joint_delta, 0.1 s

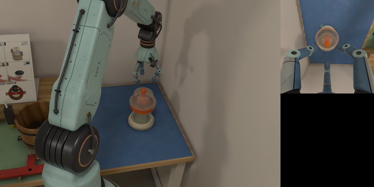R joints 37 25 93 6 55 -102, 405 -312 259, 0 0 -100, 47 88 0, 60, tips 0 -38 147, 33 19 147, -32 19 146. Torso joints 272. Base. Camera -492 -40 879, 77 -22 -60, -23 -97 6

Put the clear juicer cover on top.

R501495493499514500501t500500500i501501500m499501500 B500500500
